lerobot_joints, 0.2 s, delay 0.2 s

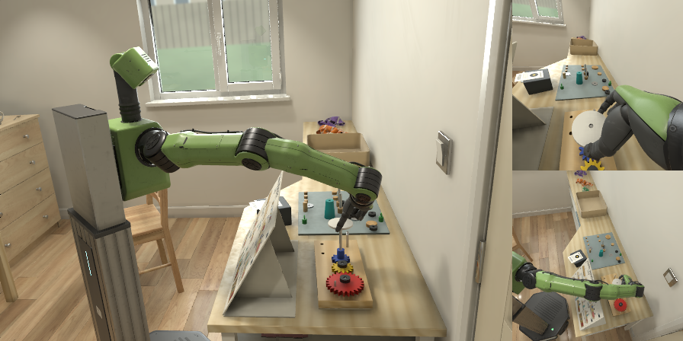R joints -47 107 46 76 111, 403 -576 168, -15 42 -90, 95 30 -2, 41, tips 15 9 125, 15 85 125, 7 45 62, -10 42 56. Torso joints 620. Base. Camera -492 -1329 737, 58 75 -32, 77 -63 -6
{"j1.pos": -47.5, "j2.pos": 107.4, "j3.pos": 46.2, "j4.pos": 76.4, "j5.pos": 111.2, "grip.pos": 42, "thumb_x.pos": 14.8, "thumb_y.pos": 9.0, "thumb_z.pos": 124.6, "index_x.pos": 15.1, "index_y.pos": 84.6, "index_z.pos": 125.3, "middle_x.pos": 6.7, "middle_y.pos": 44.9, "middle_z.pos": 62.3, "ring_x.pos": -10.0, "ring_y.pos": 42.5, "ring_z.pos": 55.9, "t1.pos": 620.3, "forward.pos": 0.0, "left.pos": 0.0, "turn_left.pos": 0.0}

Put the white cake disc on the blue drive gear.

{"j1.pos": -47.6, "j2.pos": 106.6, "j3.pos": 47.3, "j4.pos": 74.1, "j5.pos": 111.6, "grip.pos": 27, "thumb_x.pos": 16.0, "thumb_y.pos": 23.4, "thumb_z.pos": 123.4, "index_x.pos": 16.3, "index_y.pos": 70.7, "index_z.pos": 124.6, "middle_x.pos": 6.7, "middle_y.pos": 45.0, "middle_z.pos": 62.2, "ring_x.pos": -10.0, "ring_y.pos": 42.5, "ring_z.pos": 55.8, "t1.pos": 620.3, "forward.pos": 0.0, "left.pos": 0.0, "turn_left.pos": 0.0}
